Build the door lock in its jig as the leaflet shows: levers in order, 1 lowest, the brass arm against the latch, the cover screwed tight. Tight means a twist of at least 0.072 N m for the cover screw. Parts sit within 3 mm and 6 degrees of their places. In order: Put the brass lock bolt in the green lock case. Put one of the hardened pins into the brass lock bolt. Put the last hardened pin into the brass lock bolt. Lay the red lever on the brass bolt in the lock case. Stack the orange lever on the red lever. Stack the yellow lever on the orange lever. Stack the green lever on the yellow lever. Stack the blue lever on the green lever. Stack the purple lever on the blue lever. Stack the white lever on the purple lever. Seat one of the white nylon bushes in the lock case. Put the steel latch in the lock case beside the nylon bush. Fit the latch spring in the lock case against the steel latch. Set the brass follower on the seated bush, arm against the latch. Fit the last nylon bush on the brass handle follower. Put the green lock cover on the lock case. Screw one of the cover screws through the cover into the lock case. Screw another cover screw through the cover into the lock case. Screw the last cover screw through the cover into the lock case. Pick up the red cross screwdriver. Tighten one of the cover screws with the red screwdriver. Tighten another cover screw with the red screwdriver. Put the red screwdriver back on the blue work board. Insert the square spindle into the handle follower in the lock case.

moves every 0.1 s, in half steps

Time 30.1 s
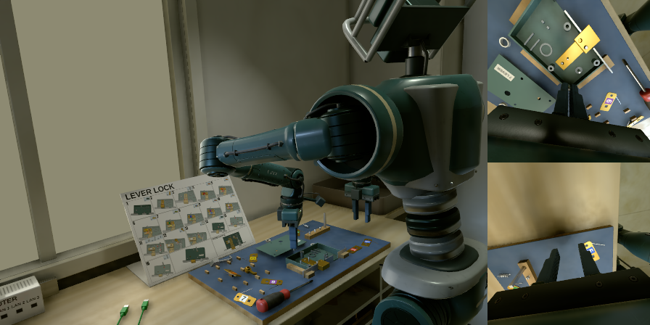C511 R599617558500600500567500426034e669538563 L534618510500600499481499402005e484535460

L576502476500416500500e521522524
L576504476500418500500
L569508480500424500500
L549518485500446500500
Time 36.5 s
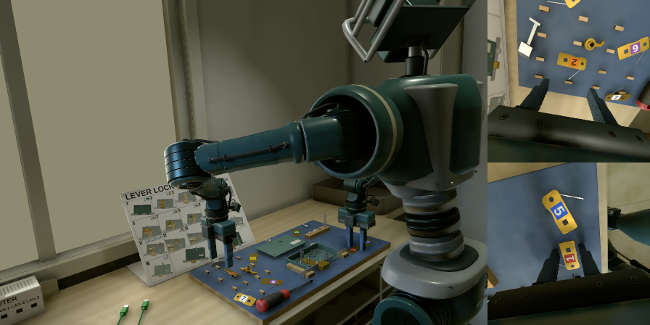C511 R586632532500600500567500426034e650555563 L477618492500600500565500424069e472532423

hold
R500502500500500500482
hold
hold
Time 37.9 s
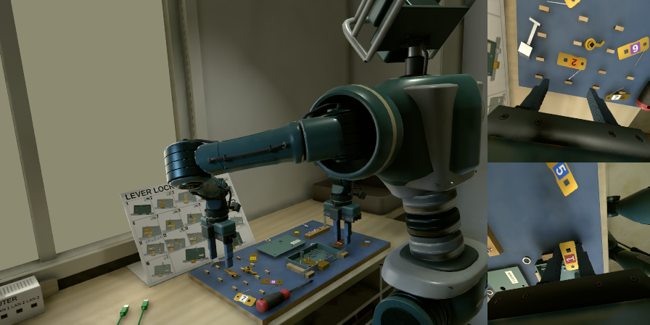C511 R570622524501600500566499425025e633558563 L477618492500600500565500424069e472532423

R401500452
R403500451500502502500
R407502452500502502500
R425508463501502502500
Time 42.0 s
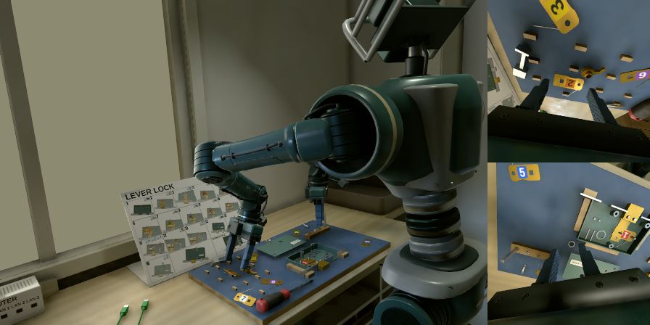C511 R559610543501600499461499408035e631559563 L486624500467590472565500424069e481537454

R546504590500588500500
R546502590502586500500
R547502590502586499500
R546502588500586498500
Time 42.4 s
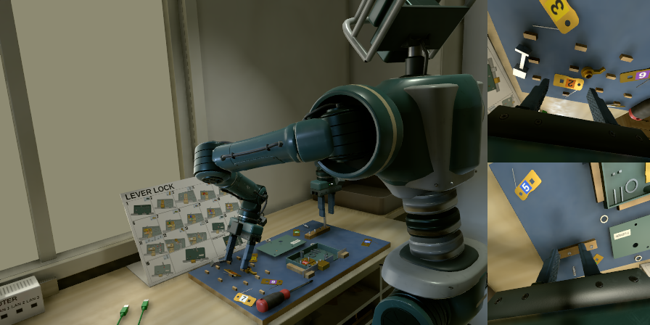C511 R569610562500600499414500450035e644557563 L486624500467590472565500424069e481537454

R545502585500586500500
R542502581500580500500e534484502
R533502566502564500500
R522500545502544500500
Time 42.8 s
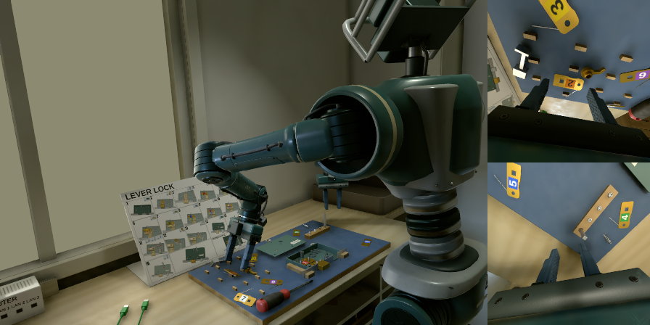C511 R577611577500600499400500500035e651554563 L486624500467590472565500424069e481537454

R513500524500522498500
hold
R500500500500500500500
hold
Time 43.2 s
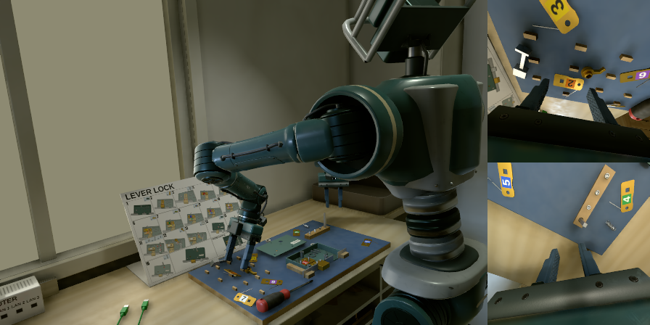C511 R579611581500600499401500515035e652554563 L486624500467590472565500424069e481537454

L500502500
L495514495500500502500
L490528491
L488530491500498500500
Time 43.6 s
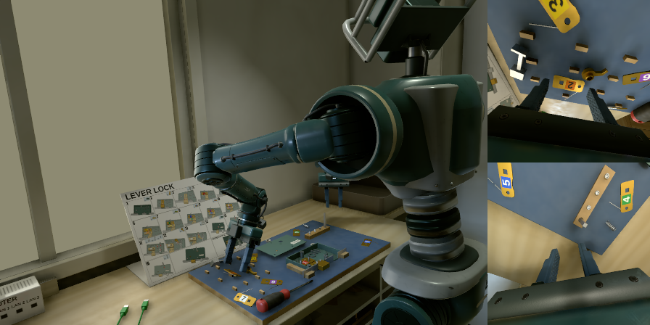C511 R579611581500600499401500515035e652554563 L485626499466590472565501424069e482539454

L492524492
L495514495
hold
L500500500
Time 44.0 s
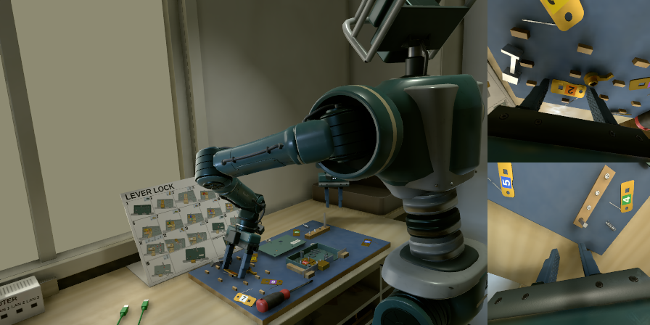C511 R579611581500600499401500515035e652554563 L484630498467590472565500424069e482541453

L500500500500500500482
hold
hold
hold
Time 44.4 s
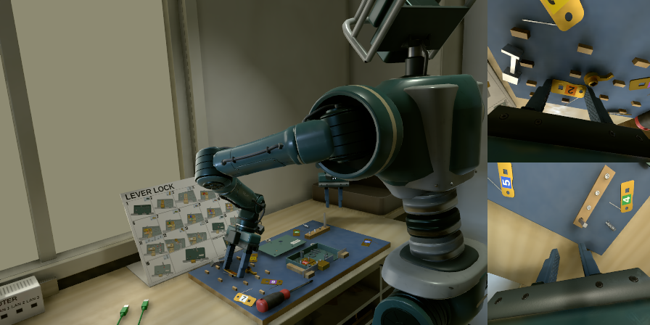C511 R579611581500600499401500515035e652554563 L484630498467590472566501424059e482541453

hold
hold
L500474500e494480499
L505452503502500499500e489466495
L534454513511500488500
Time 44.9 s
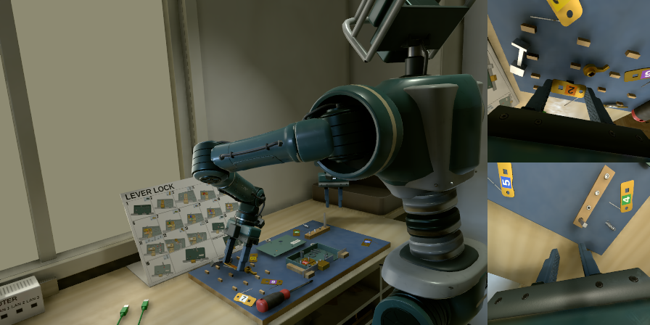C511 R579611581500600499401500515035e652554563 L485624499468591474565501424059e481537453

L567472521520500476500
L593490532530500464500
L602504536533500459500
L588526528527500468500
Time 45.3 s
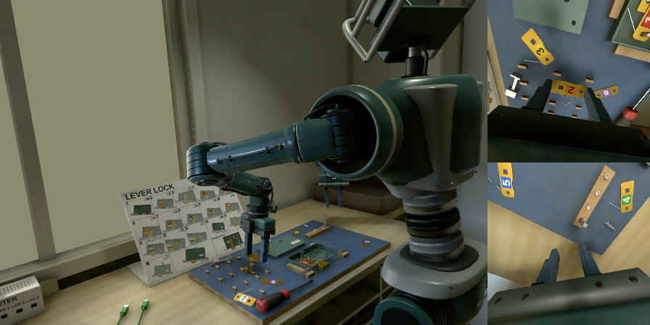C511 R579611581500600499401500514035e652554563 L502622504489599491565501424059e478537447

L561544519520500478500
L532546510511500488500
L509536504
L500522500
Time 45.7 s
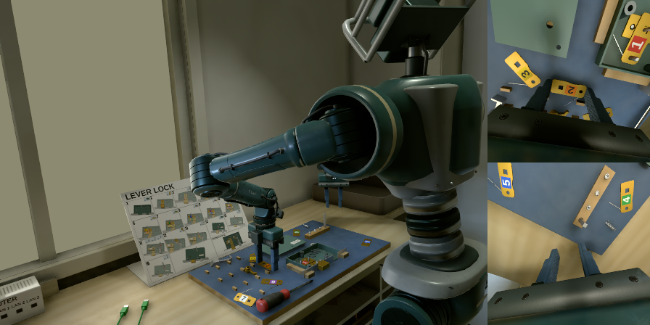C511 R579611581500600499401500514035e652554563 L510631507499600500565501424059e480543447

L500508500500500500510
L500502498500500500507
L500502498
hold
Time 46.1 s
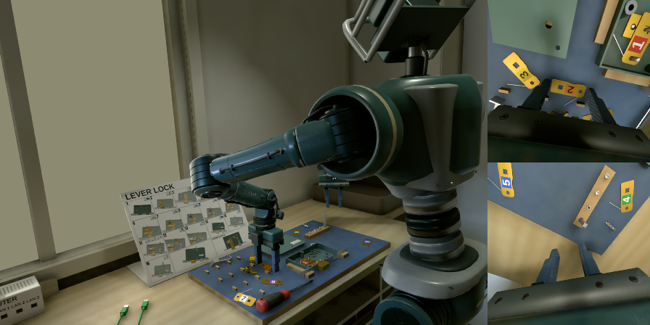C511 R579611581500600499401500515035e652554563 L510632507499600500565501424066e480544447

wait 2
L500498500
L500478500
L498456501500496500500
L497454503500480500500
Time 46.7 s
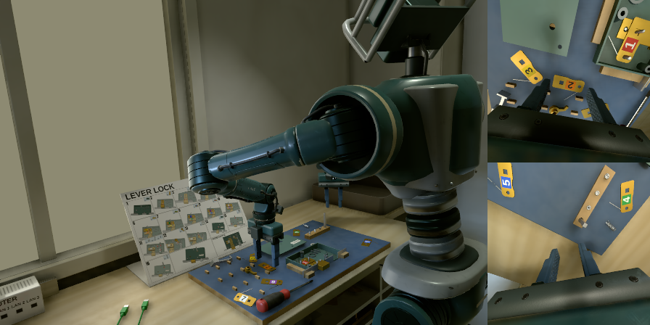C511 R579611581500600499401500514035e652554563 L510626507499600500567501426066e479542446

L497466503500462500469
L497482503500438500500
L497492503500420500500e500502498
L497498503500412500500e502506500
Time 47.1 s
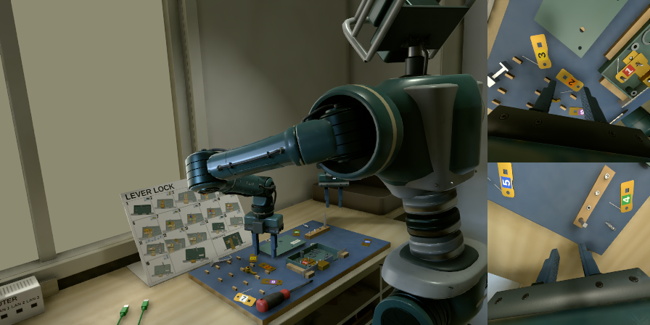C511 R579611581500600499401500515035e652554563 L509622508499600500594501466042e478541445

L497500503500412500500
L497502505500410500500
L497502505500410500500
L497504503500412500500
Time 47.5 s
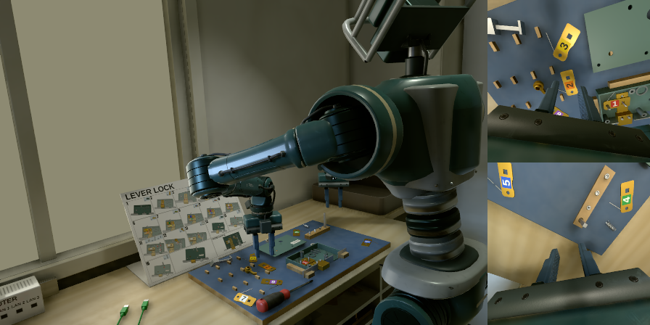C511 R579611581500600499401500514035e652554563 L508623509499600500595501530035e479544444

L497504503500418500500
L497510503500438500500
L497514503500462500500
L497510503500482500500
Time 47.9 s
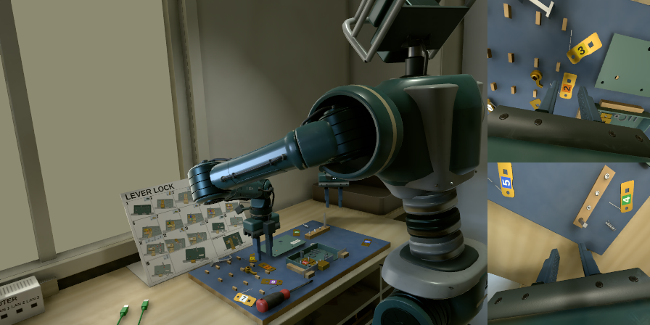C511 R579611581500600499401500514035e652554563 L508625509500600500576500565035e480547444

L500504502
hold
hold
L500518500502502500500
L500534500
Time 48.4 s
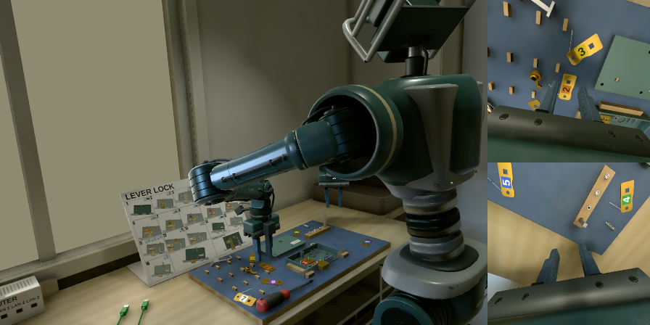C511 R579611581500600499401500515035e652554563 L508626510500600500576500565035e480548444

L500536498
L500524500
L500512500
L500504500
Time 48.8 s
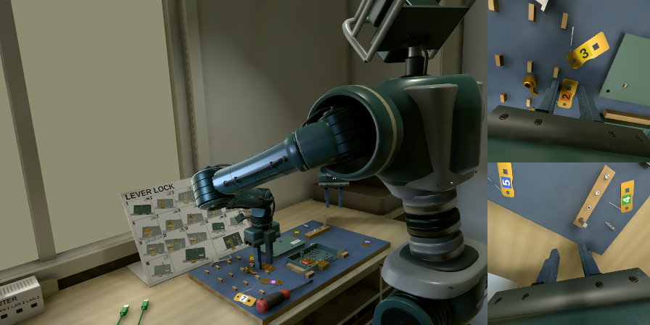C511 R579611581500600499401500515035e652554563 L508632510500600500576500565035e481550444

L500502500500500500482
hold
hold
hold
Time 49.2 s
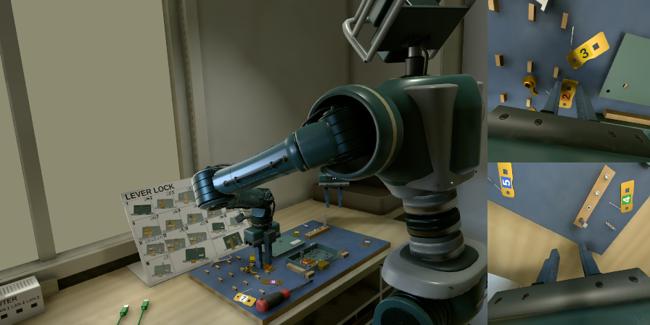C511 R579611581500600499401500515035e652554563 L508632510499600500576500565026e482550444

hold
hold
L500478500e492482498
L504454501500504500500
L514450501500520500500
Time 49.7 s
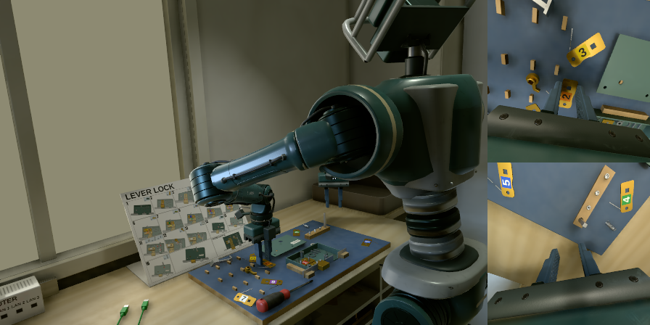C511 R579611581500600499401500515035e652554563 L508627510499600501577500564026e480547444

L531466500500540500500
L548482500500562500500
L562494501500580500500
L567500502500586500500
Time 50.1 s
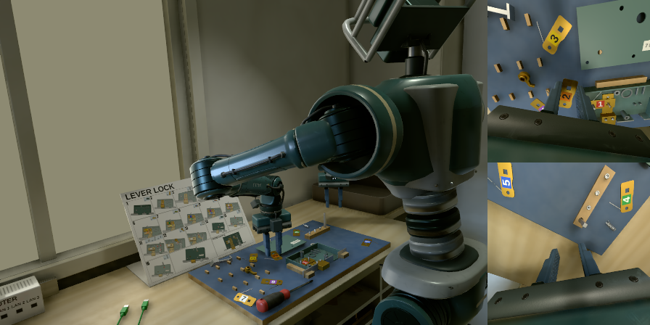C511 R579611581500600499401500515035e652554563 L517622510499600501596500527026e481545448

L568502501500588500500
L568500501500588500500
L568500501500588500500e521490547
L567500502500586500500
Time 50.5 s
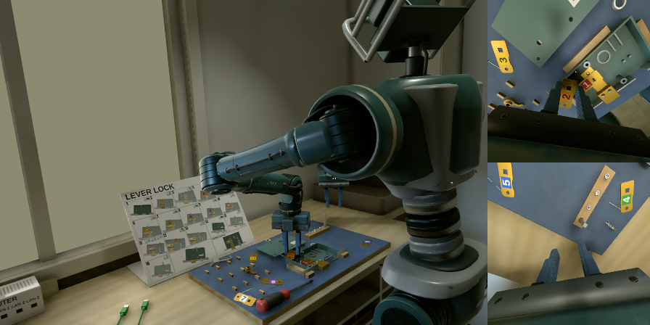C511 R579611581500600499401500514035e652554563 L532622510499600501593501463026e485544456

L564502502500582500500
L548508500500562500500
L527514499498538500500
L513512499498518500500
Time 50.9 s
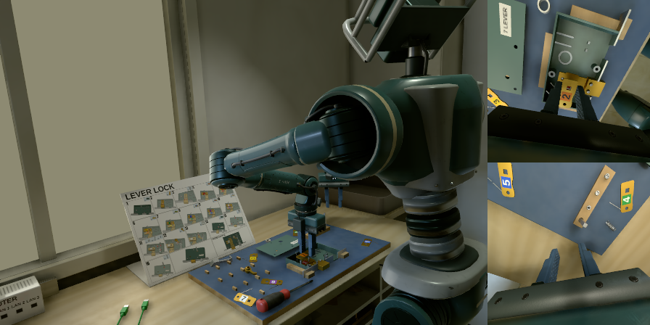C511 R579611581500600499401500514035e652554563 L542624510499600500567501425026e489544463

hold
hold
hold
L500502502
L500506502502500499500
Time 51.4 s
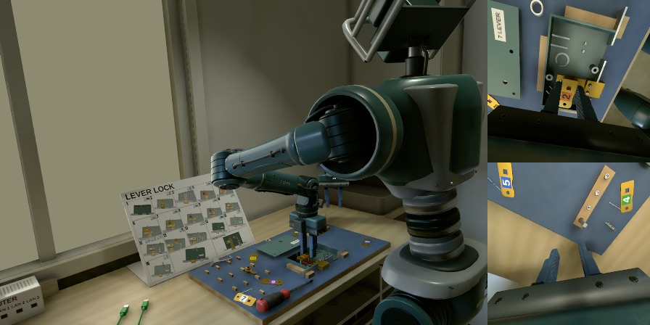C511 R579611581500600499401500514035e652554563 L543625510499600500565500424026e490544464

L500510500
L500512500
L500512500
L500512500
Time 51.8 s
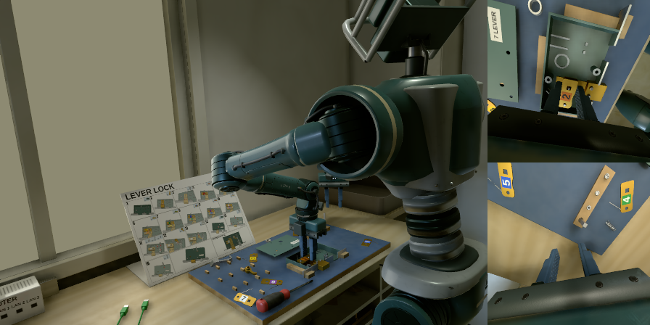C511 R579611581500600499401500515035e652554563 L543628510500600501565501424026e490546463

L500510500
L500510500
L500508500
hold
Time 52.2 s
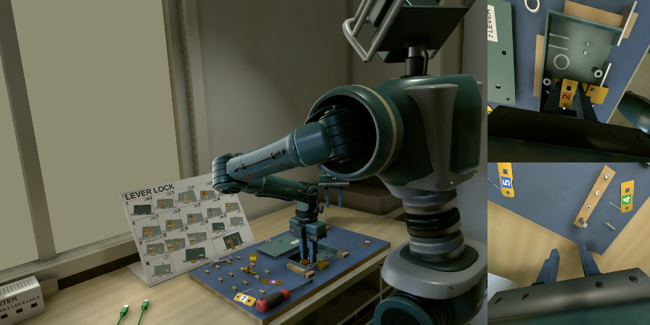C511 R579611581500600499401500515035e652554563 L543629510500600501565501424026e490547463

hold
L500500500
hold
L500500500500500500510
L500500500500500500504
hold
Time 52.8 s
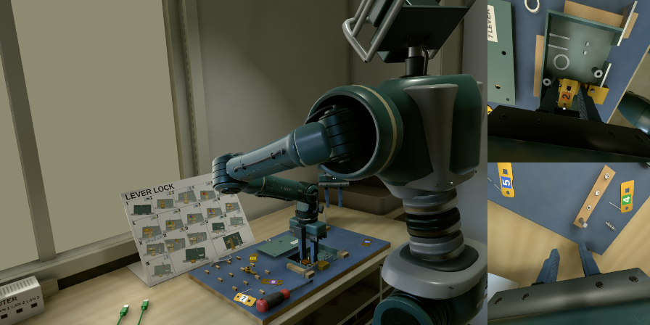C511 R579611581500600499401500515035e652554563 L543630510500600501565501424035e490547463

hold
L500488500
L498466501
L479458509500490500500
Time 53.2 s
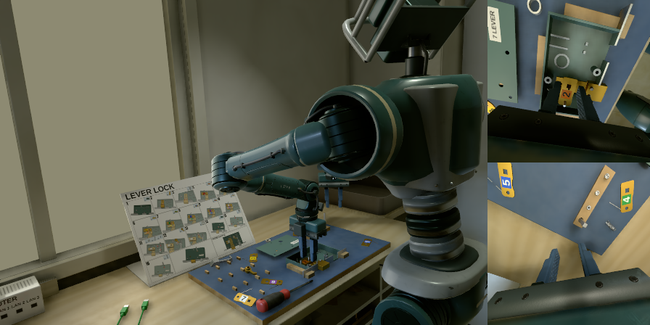C511 R579611581500600499401500515035e652554563 L542626510500600501565501424030e489545463

L450470518498474500500
L424486530500458500505
L409496535500450500500
L404500536500448500500
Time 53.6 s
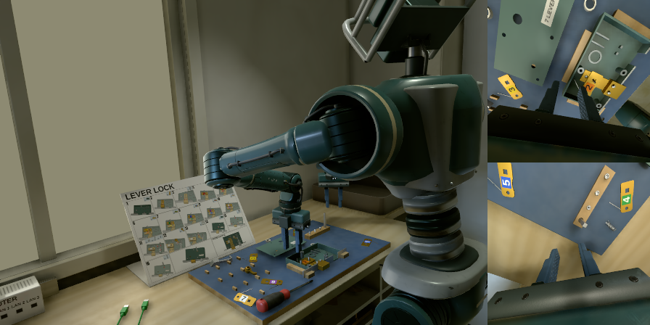C511 R579611581500600499401500514035e652554563 L528622516500600501583501444035e485542459

L404502536500448500500
L404502538500448500500
L406502536500450500500
L418508531500456502500
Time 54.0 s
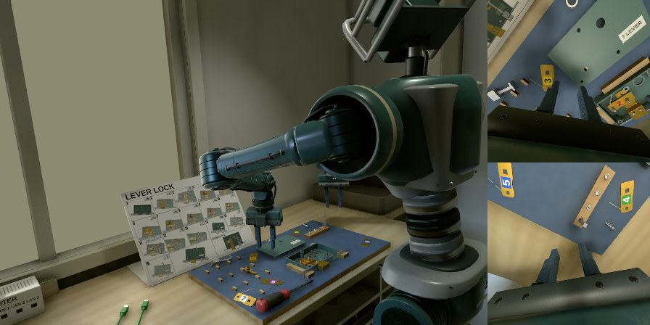C511 R579611581500600499401500515035e652554563 L508622523500600500598500478035e484543456

L443516523500468502500
L470516513500482500500
L488508505
hold
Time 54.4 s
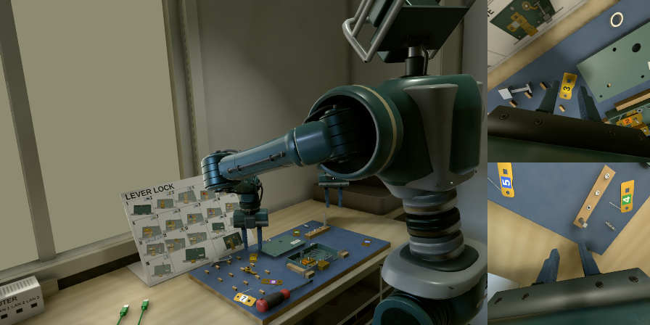C511 R579611581500600499401500515035e652554563 L500625527500600500600500494035e485544457

hold
L500516498501500502500
L500532500
L502534500
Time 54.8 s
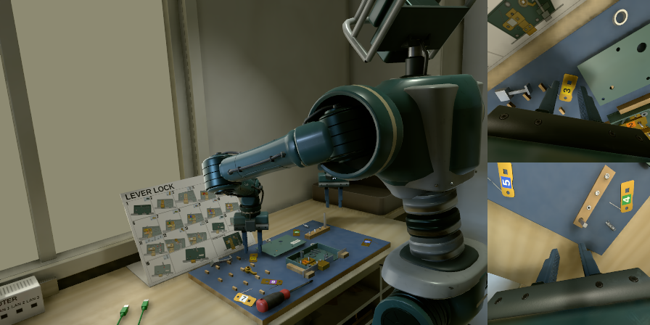C511 R579611581500600499401500515035e652554563 L500627526499600501600501494035e486546458

L500524500
L500514498
hold
L500502500
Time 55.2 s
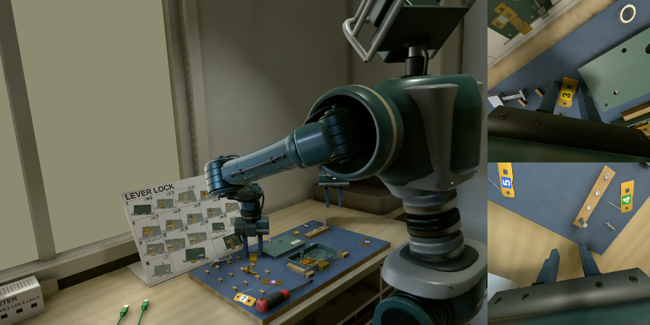C511 R579611581500600499401500514035e652554563 L500631526499600501600501494035e487547458

L500502500500500500483
hold
hold
hold
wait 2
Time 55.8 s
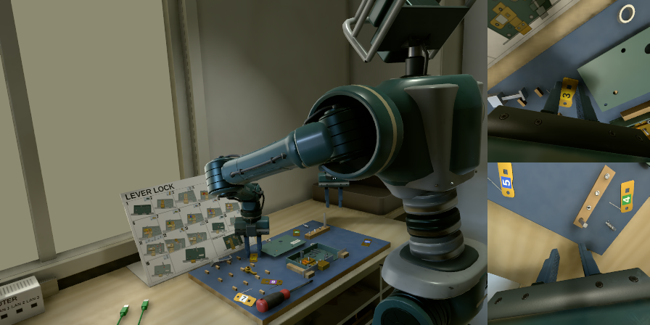C511 R579611581500600499401500514035e652554563 L500631526499600501600501494026e487548458

L498478500e492482498
L502456499500502500500e486470497
L525452492500514500500
L553464478500528500500
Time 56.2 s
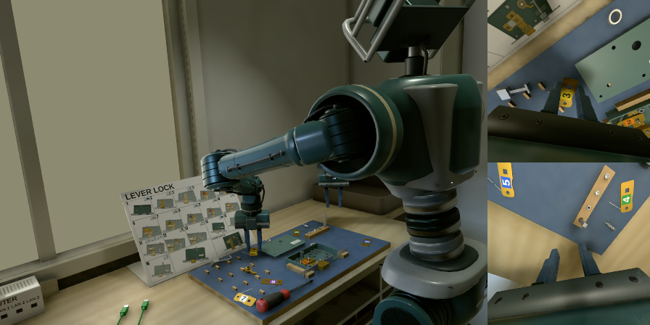C511 R579611581500600499401500515035e652554563 L502625526499600501600501490026e485543457

L578480470500542500500
L592494463498550500500
L599502461498556500500
L599500461500556500500
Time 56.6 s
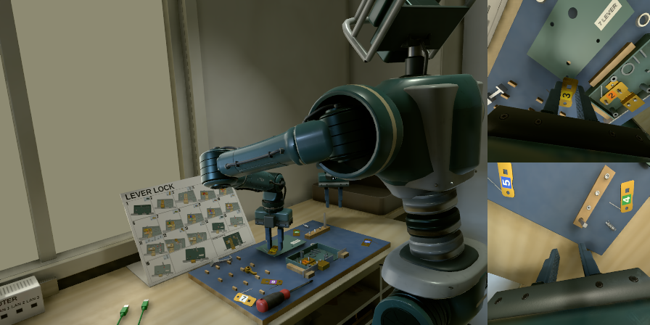C511 R579611581500600499401500515035e652554563 L520622519499600501590501456026e484542457

L599500461500554500500
L596502462499552498500
L574510469499540498500
L550514480500528500500
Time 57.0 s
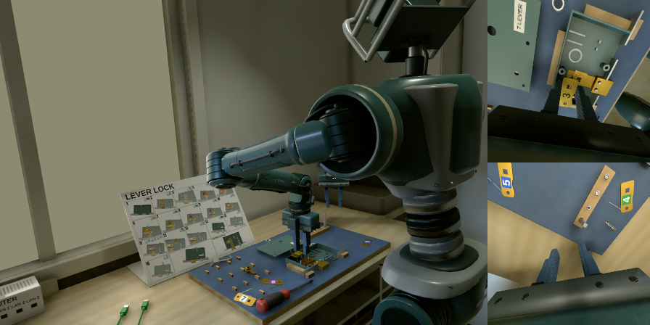C511 R579611581500600499401500515035e652554563 L539623511500600501569501427026e488543462

L525512490500514500500
hold
hold
hold
hold
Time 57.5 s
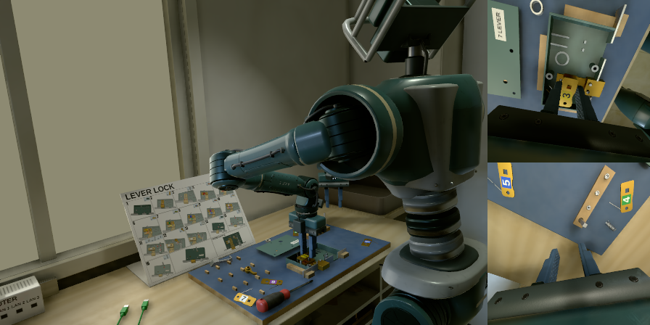C511 R579611581500600499401500514035e652554563 L542625510500600501564501423026e489545463

hold
L498504500
L498508500
L500510500
L500510500
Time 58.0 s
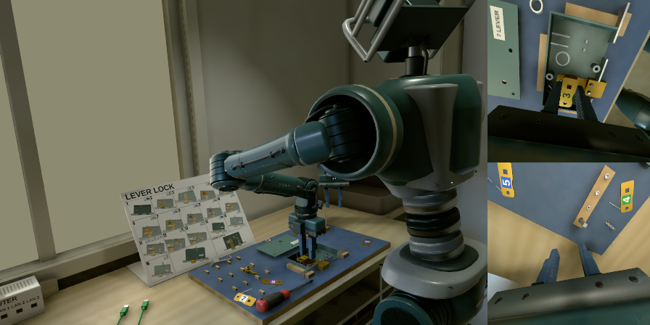C511 R579611581500600499401500514035e652554563 L542626510500600501564501423026e489545463

L500510500
L500510500
L500510500
L500510500
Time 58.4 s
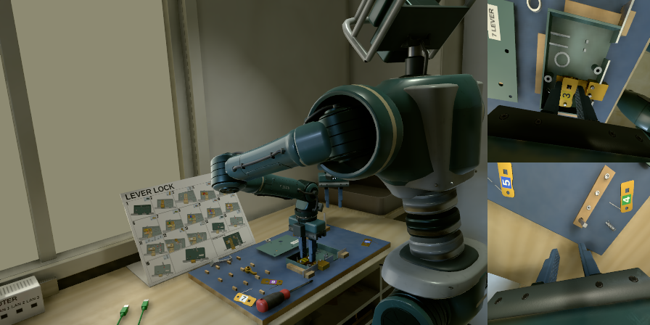C511 R579611581500600499401500515035e652554563 L542628510500600501564501423026e490546463

hold
hold
hold
R477500492 L500500500500500500510
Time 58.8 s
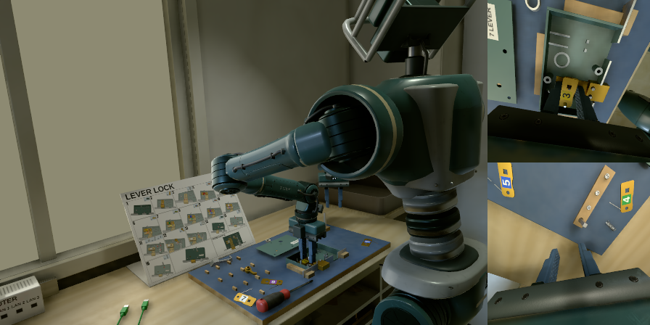C511 R579611581500600499401500515035e652554563 L542629510500600501564501423026e490547463

R452500484 L500500500500500500504
R425498477
R412496474 L500496500
R406498470 L500474500
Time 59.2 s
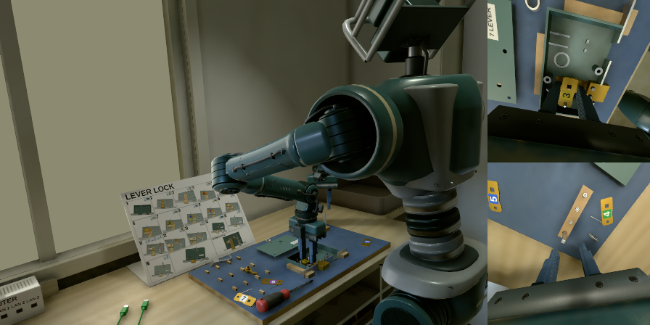C511 R565610577500600499401500514035e639557564 L542629510500600501564501423030e490547463

R406500470 L498452500500498500500e489470501
R406502470502500500500 L493444494498492500500e483462496
R412510472 L483448487498480500505
R437536480 L464468472500454500500
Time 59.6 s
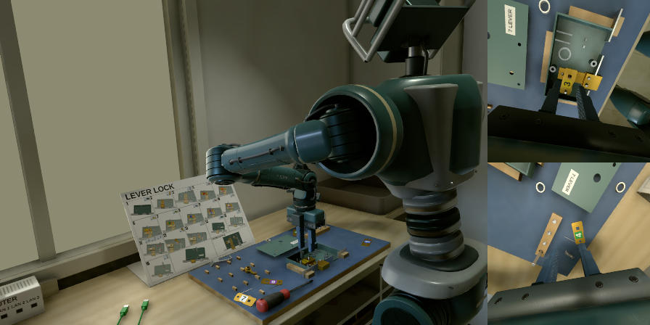C511 R546611571500600500401500514035e620559561 L540618509500600501569501428032e486540461

R464560487 L447488458500428500500
R485564494 L435500449500414500500
R497552497 L431502448500410500500
R500528500 L431504446498410500500
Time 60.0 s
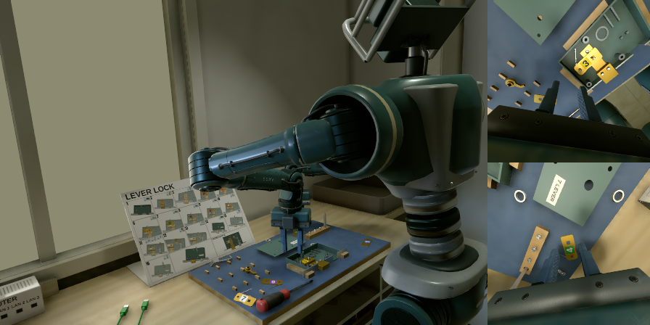C511 R541623569500600500401500515035e614562557 L527617499499600501598501478035e478541445

R500510500 L433502446498410500500
L431502446500408500500
L431502448500408500500e485492412
L431504446500410500500e490488415
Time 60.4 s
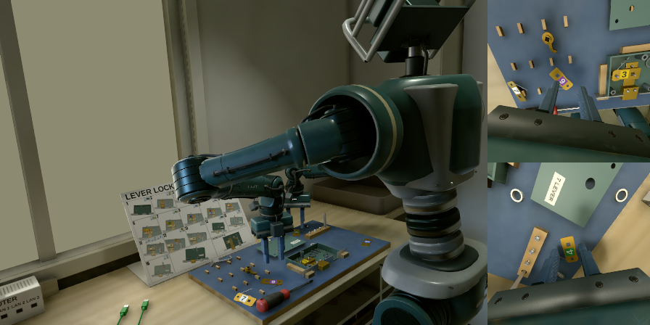C511 R541625569500600500401500515035e614563557 L513617487499600501590500544035e474540426

L433504446500410500500e496488419
L435502449498412500500
L436502451498416500500
L448502460500434500500
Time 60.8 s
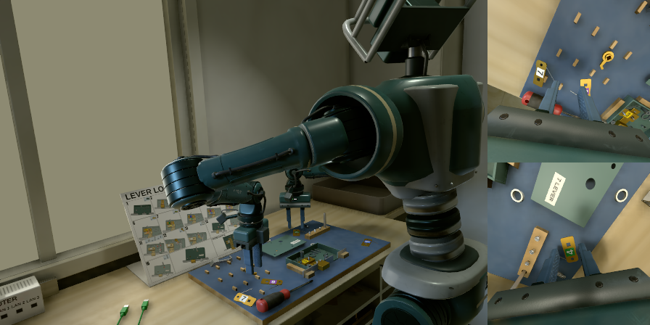C511 R541625569500600500401500515035e615563557 L499618476500600500545500589035e474538409

L464502472500454500500
L481500485500476500500
L493500496500492500500
L500500500
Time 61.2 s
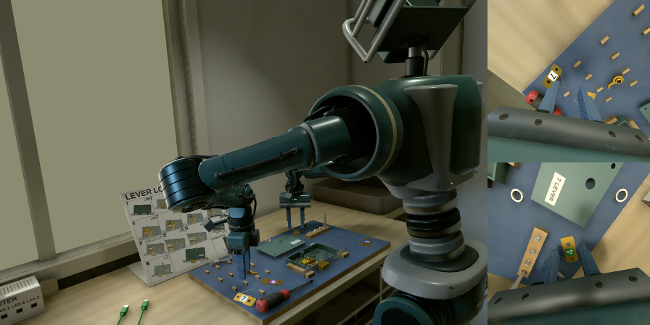C511 R541625569500600500401500515035e615563557 L494618472500600501525499597035e475537403

hold
R500504500
R500518500
R500532498
